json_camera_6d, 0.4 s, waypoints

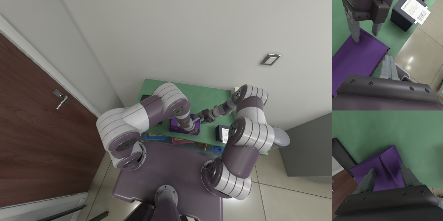R 258 71 875, -48 34 81, 76 62 19, 68. L 199 132 766, 48 34 81, 27 82 -50, 0. Base. Camera 1710, 0 -52 -85
{"right": {"position": [0.258, 0.071, 0.875], "rotation": [0.436, -0.703, 0.562, 0.759, 0.623, 0.190], "gripper": 0.068}, "left": {"position": [0.199, 0.132, 0.766], "rotation": [0.834, -0.463, -0.301, 0.274, 0.821, -0.501], "gripper": 0.000}, "base": [0.000, 0.000, 0.000]}

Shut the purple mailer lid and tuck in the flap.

{"right": {"position": [0.258, 0.073, 0.876], "rotation": [0.431, -0.705, 0.563, 0.767, 0.616, 0.183], "gripper": 0.068}, "left": {"position": [0.161, 0.079, 0.782], "rotation": [0.861, -0.445, -0.245, 0.281, 0.819, -0.500], "gripper": 0.000}, "base": [0.000, 0.000, 0.000]}
